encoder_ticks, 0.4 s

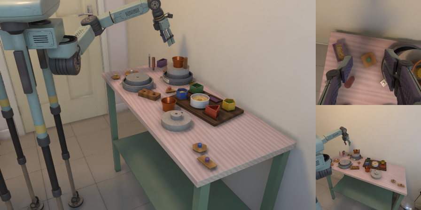R joints -79 101 74 78 93 87 -28, 756 404 199, 36 18 -92, 46 -89 1, 54. Torso joints 612. Base. Camera 475 -1202 650, 12 87 -48, 99 -14 0
1149,3201,2892,2938,3102,3036,1729,54,612,0,0,2048

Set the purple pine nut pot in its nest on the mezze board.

1149,3172,2950,2839,3156,3005,1677,54,612,0,0,2048
